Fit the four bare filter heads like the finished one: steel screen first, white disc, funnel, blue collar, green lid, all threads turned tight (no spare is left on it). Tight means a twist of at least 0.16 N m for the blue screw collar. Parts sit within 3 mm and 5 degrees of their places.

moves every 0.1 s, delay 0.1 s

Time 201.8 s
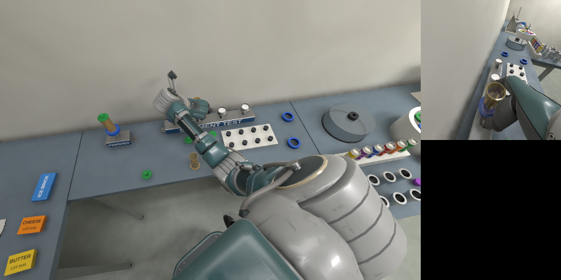C558 R487653384489591540597500526052t514509625i524575625m506577626r490542556l478542551e527627296 E462558

R502499501501441500500m500503500e580494496
R501499501501441500500t500501500i500505500m500504500r500500502l500499501
R500499502501442501500t500504500r501498506l501497504e574469514
R499498502501447501500t501505500r500500505l501498506
R498498502501452501500r500499503l501499503
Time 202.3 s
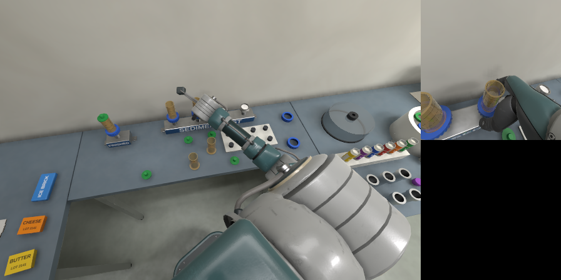C558 R486654384460591511526500597058t514509625i524581625m506582626r490541560l478540554e563617300 E462558

R498498502500457501500r500500502l500500502
R499498503500462501500r500500502l500500502
R500497503501471501500r500500502
R500498502501482501500r500500502
R500498500500490501500r500500502l500500502
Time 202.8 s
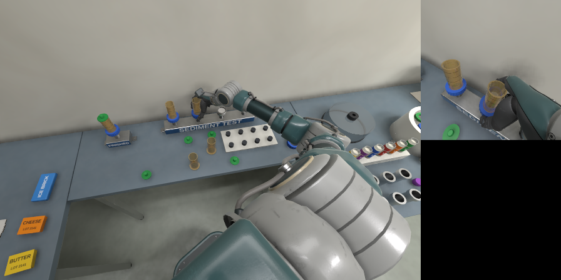C558 R485654383461591483460500592056t515511625i524581625m506582626r490541564l478540558e572601311 E462558

R500498500r500500502
Rr500499501l501500501
hold
hold
Ri500495500m500494499
R500499499500501500500
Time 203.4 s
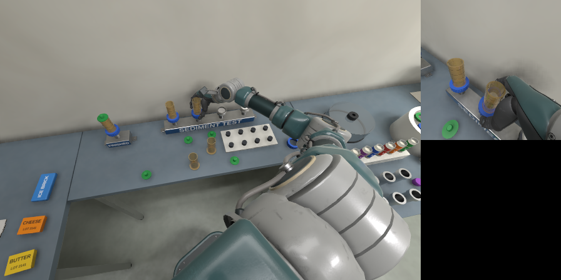C558 R485654384462590481455500589055t515511625i524580625m506581626r490540566l479540559e572601312 E462558

Ri500495500m500495500
R500499498500502499500i500495500m500495500
R500500497500510499500i500495500m500495500
R501500497500520500500i500495500m500499500
R502500495500530500500t500505500i500499500m500498500
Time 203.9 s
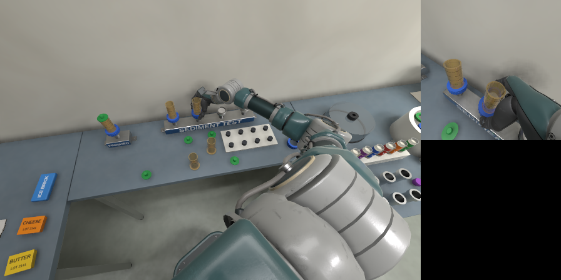C558 R485654384460591487469500595049t515510625i524573625m506575626r490540566l479540559e572602310 E462558

R502500495500537500500t501512499i499497499m500495498r500501498l500500498
R502500495500543500500t501517498i499493498m500490497r500500497
R502500496499550500500t501516498i499491498r500500497l500500497
R502500496499556500500r500500497
R501499495499560499500r500500497l501501498e426531488
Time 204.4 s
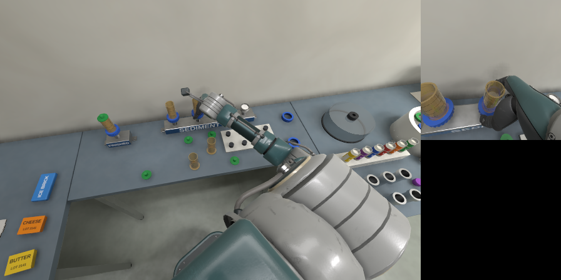C558 R486654384462590520547501588046t516513625i524574625m507575625r490540562l479540556e554623297 E462558

R500499495499560499500t500516498r500500497l501501498e421518498
R499499496499560499500r500500497l500501498e419505506
R498499497499557499500e422493512
R498499497499547499500t500518497i499494499r500501497l500500498
R498499498500535500500
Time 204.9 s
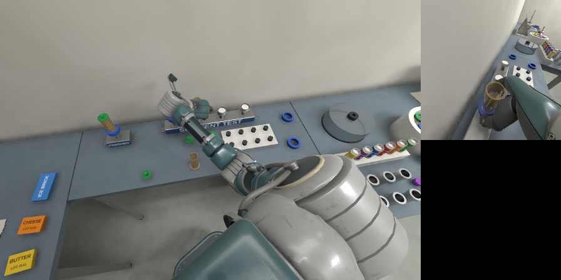C558 R487653384497591542600500507046t515512625i524572625m506574625r490540558l479541553e516624300 E462558

R499499498500523500500l500501498
R500499499500513500500
R500499499r499501499l500501499
R500499499500501500500
hold
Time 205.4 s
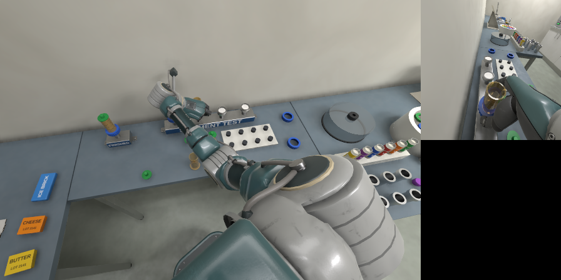C558 R487653383507591542599500484046t514512624i524572625m506575625r490542556l478542551e508621302 E462558

Rt503518498r500502499
Rt502512499i499496500m500494499r500501500
Rt500504500i500499500m500498500
R501499499500497500500t500499500i500501500m500501500r500499500
R501499499500487500500t500499500m500501500r500499500
R502499499501474500500t500498500i500502500m500502500
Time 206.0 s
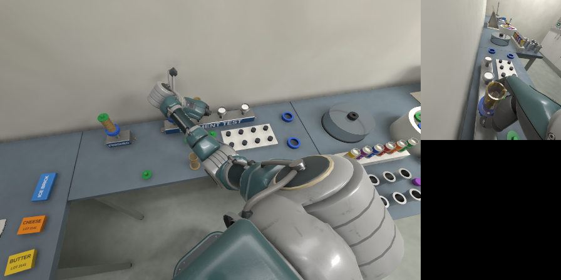C558 R487653384505591542599500487049t515511624i524574625m506576625r490542556l478542551e510622301 E462558

R503499499501459500500t499498500i500503500m500502500e554517487
R503500499501448500500t499496500i500504500m500504500
R503500500501443500500m500503500e579503491
R501499501501442500500
R500498502501441500500t500502500i500503500m500502500r500499502l500500502
